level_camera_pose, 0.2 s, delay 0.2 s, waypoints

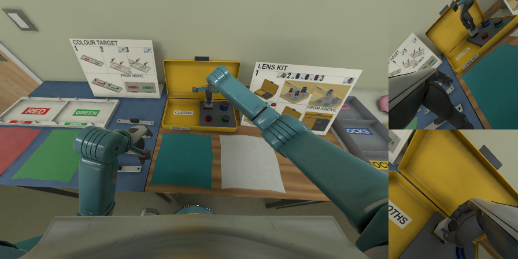R 76 471 521, 0 100 0, 5 0 100, 24, tips 16 29 124, 22 67 125, 4 68 124. L -184 445 231, 0 100 -4, 0 -4 -100, 96, tips 15 12 123, 21 -106 124, 4 -106 125. Base. Head 0 55. Camera 557, 0 82 57, 100 0 0
R519618380500600500505500600024t500500500i500500500m500500500 L454611308500600496500496400096t500500500i500500500m500500500 B500500500 E500500

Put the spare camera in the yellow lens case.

R519618380500600500503500600010t502524491i499483495m500493498
